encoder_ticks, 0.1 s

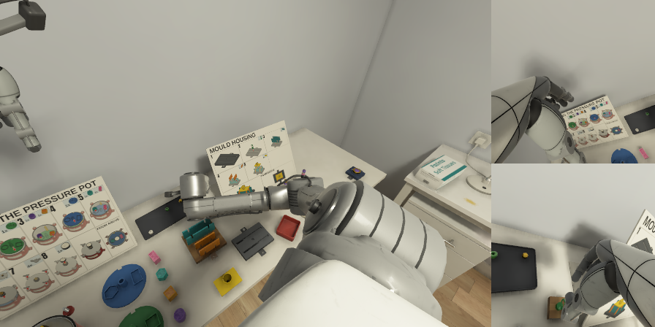R joints 20 45 -42 100 7 -86 94, 605 -401 113, 2 -4 -100, 67 -74 5, 10, tips 17 32 122, 18 69 124, 7 47 80, -11 43 71. L joints 109 33 -66 85 -105 94 -106, 595 -82 604, 0 0 -100, -100 0 0, 104, tips 9 10 133, 25 -112 135, 6 -113 135, -11 -113 131. Torso joints 897. Base. Camera 109 -68 803, 46 -59 -66, -78 -62 0
2274,2564,1566,3185,2125,1071,3112,10,17,32,122,18,69,124,7,47,80,-11,43,71,3287,2420,1302,3011,854,3118,839,104,9,10,133,25,-112,135,6,-113,135,-11,-113,131,897,0,0,2048

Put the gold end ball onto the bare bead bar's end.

2335,2522,1537,3059,2128,1160,3087,10,16,33,122,18,70,124,7,47,80,-11,43,71,3287,2420,1301,3012,854,3117,840,104,9,10,133,25,-112,135,6,-113,135,-11,-113,131,898,0,0,2048
